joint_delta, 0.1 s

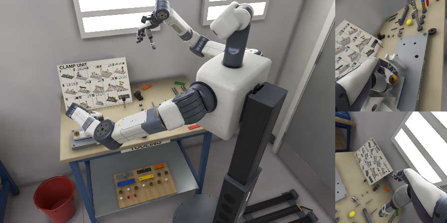R joints 79 15 -43 96 41 -115 49, 592 -73 462, 0 0 -100, 100 0 0, 96, tips 15 -12 123, 21 106 124, 4 106 125, -13 107 122, -28 104 102. L joints 53 35 -55 48 98 -68 -78, 633 273 59, 0 -2 -100, -27 96 -2, 5, tips -1 -32 124, 31 -59 126, 7 -44 69, -10 -42 62, -22 -40 56. Torso joints 836. Base. Camera -319 777 1015, 51 -58 -63, -74 -67 2

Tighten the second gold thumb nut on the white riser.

L500500500499500500499506t501505500i498495500m500500499l501500499 B500500500
